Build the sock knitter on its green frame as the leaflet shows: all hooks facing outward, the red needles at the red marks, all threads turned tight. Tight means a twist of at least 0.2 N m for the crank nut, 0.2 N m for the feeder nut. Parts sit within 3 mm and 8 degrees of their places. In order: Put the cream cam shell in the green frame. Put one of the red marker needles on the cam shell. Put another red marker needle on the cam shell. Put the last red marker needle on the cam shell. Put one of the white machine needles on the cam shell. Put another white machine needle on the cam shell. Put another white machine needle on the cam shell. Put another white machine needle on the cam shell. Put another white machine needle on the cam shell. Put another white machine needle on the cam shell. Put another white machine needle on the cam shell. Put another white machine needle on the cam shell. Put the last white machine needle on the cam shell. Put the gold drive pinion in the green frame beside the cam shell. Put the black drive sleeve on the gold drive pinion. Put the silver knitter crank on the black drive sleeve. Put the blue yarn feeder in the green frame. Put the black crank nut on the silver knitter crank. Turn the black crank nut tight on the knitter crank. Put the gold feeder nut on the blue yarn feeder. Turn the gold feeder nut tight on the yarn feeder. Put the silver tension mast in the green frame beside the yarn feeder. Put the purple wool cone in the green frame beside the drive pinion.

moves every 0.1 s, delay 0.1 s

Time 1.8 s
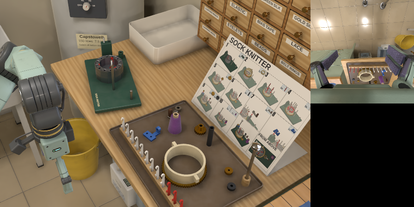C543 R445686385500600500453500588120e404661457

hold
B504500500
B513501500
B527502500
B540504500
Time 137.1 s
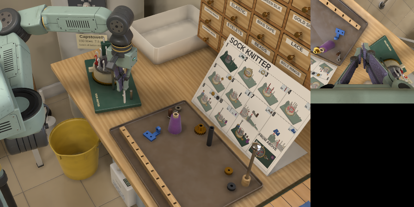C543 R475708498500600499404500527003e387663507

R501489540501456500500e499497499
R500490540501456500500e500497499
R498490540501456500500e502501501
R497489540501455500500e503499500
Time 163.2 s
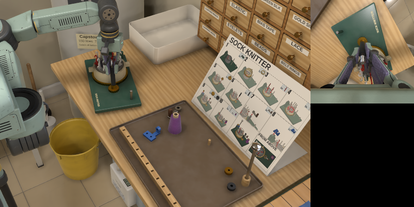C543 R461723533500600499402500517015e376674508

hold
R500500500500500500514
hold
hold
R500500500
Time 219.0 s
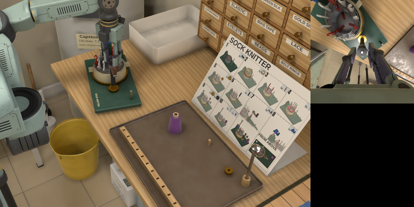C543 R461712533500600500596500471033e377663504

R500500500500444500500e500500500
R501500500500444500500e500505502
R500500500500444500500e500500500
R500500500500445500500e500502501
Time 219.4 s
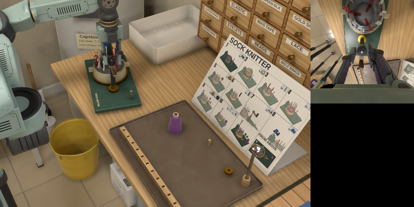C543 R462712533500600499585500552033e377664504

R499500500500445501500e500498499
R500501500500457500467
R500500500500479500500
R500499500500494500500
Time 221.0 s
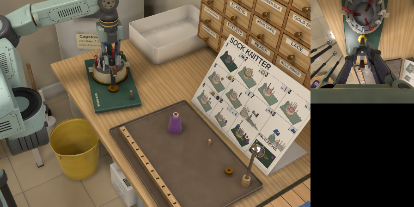C543 R461712533499600500600501510023e377671507

R501500501500557500500
R501500501499557500500e500498499
R501500501499557500500
R501500501500556499500e501502501
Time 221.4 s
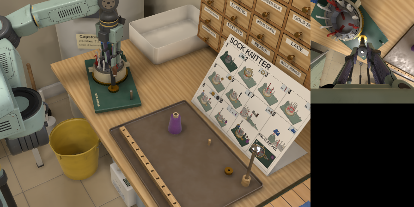C543 R461712533499600500575501434023e378671507

R501500501500558499500e498499499
R501500501500558499500
R501500501499557500500e500498499
R501500501499558500500
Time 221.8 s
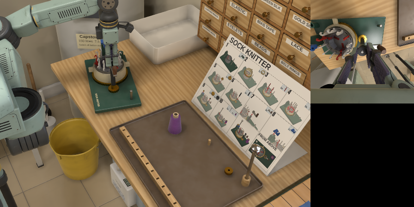C543 R461712533499600500500500400023e377671507

R501500501499556500500e500502501
R501500500499558500500e500499500
R501500500499557500500e501501501
R501500500499557500500e500498499
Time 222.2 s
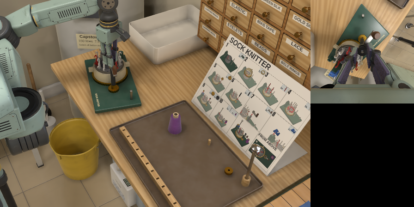C543 R461712533500600500427500432023e377672508

R501500500499557500500
R501500500500556500500e500497499
R501500500500557500500e501498500
R501500500500556500500e501504502
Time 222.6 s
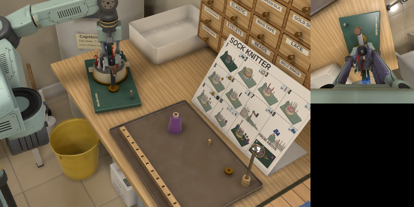C543 R461712533500600500401500510023e377671507

R501500500500555500500e501499500
R500500500500556500500
R500500500500556500500e503509504
R500500500500544500500
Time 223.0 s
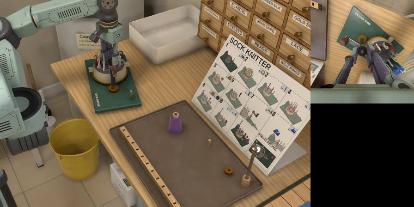C543 R461712533500600500440500580023e377674508

R500500500500522500500
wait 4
R500500501
R500501501
hold
hold
R500501501500500500510
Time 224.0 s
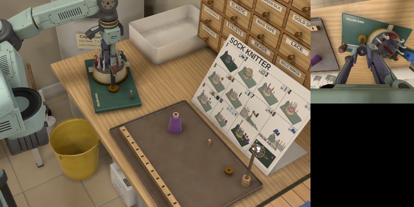C543 R461712533500600500457500590023e378675509

hold
hold
hold
R500500499500487500500
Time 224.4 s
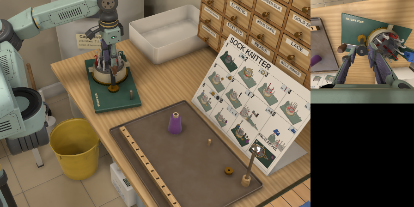C543 R461713533500600500457500590033e378675509

R500500500500465500500
R500500500500450500500
R500499500500444500500e497482493
R500499500500444500500
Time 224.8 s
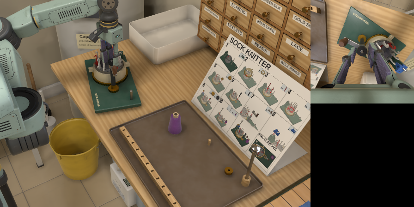C543 R461713533500600500417500555033e377670507

R500500500500444500500
R500500500500444499500
R500500500501445499500e499491495
R500500500500443500500e500494497
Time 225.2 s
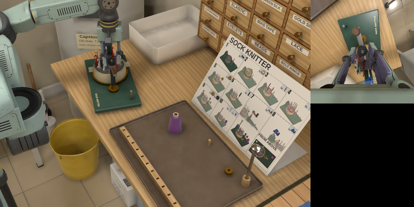C543 R461712533500600500403500476033e377664504

R500500500500443500500e501502501
R500500500500444500500e500500500
R500500500500444500500e500503501
R500500500500444500500e500500500
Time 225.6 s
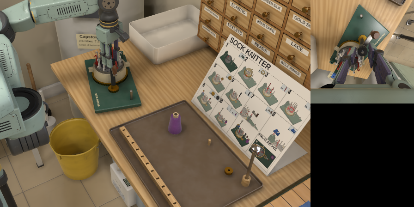C543 R461713533500600500453500412033e377664504

R500500500500444500500e499498499
R500500500500444500500e500499500
R500500500500444500500e500502501
R500500500500444500500e500502501
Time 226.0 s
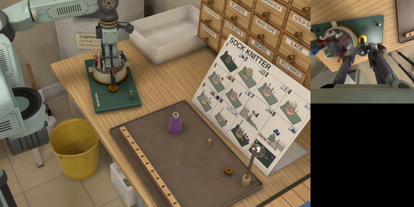C543 R461712533500600500534500406033e377664504

R500500500501444500500e500501500
R500500500501445500500e501501501
R500500500500443500500
R500500500500443500500e501499500
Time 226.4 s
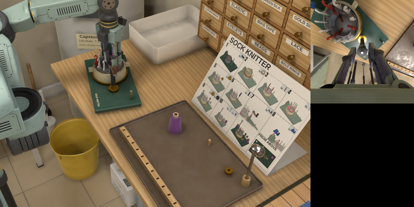C543 R461712533500600500592500461033e377663504

R500500500500443500500e501500500
R500500500500445500500e500505502
R500500500500444500500
R500500500500444500500e500502501
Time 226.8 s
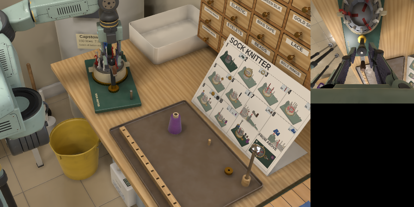C543 R461712533500600500591500542033e377663504

R500500500500443500500e500500500
R500500500500456500467
R500500500500477500500
hold
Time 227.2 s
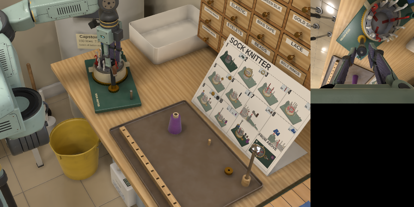C543 R461713533500600500542500591030e377662503

hold
hold
hold
hold
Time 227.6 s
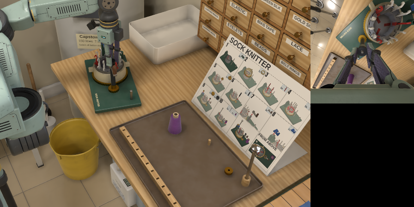C543 R461712533500600499540501592023e377662503

hold
R500500501500514500500
R500500501500537500500
R500500501500554500500
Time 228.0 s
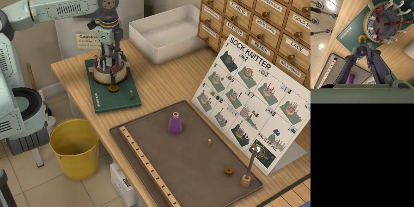C543 R461712533500600499553501585023e377664504

R501500501500560500500
R501500501500560500500
R501500501500562500500
R501500501500561500500e501506503
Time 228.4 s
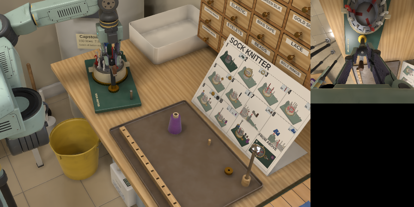C543 R461713533499600500599501515023e377672507

R501500501500561500500
R501500501500562500500e500497499
R501500501499561500500
R501500501499561500500e500497499
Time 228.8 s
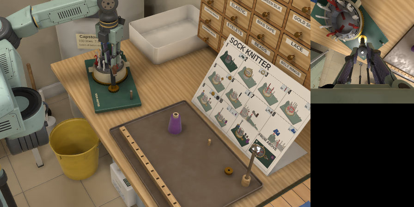C543 R461713533499600500574501433023e377672508

R501500501499561500500e500498499
R501500501500562500500e499499499
R501500501499561500500e500500500
R501500500499560500500e500502501
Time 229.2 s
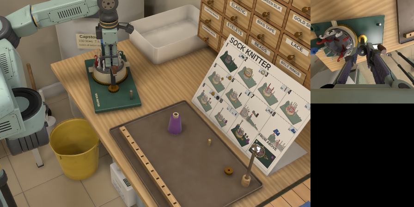C543 R461713533499600500493500400023e377671507

R501500500499559500500e500499500
R501500500499560500500
R501500500499561500500e500498499
R500500500499560500500
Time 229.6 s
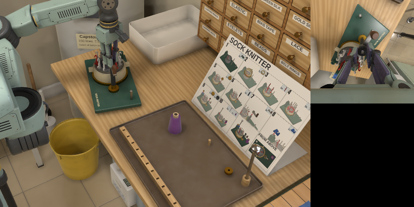C543 R461713533500600500419500442023e377672507

R500500500500561500500e501502501
R500500500500561500500e501498500
R500499500500562500500e500500500
R500499501500561500500e500497499
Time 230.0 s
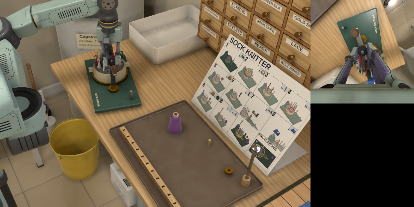C543 R461713533500600500403500526023e377672508

R501499502500561500500
R501499502500548500500
R501499501500525499500e502504502
R501499501501509499500
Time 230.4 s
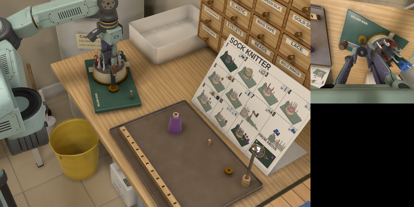C543 R461713533499600499446501584023e378674508

hold
hold
R500499501501500500510
hold
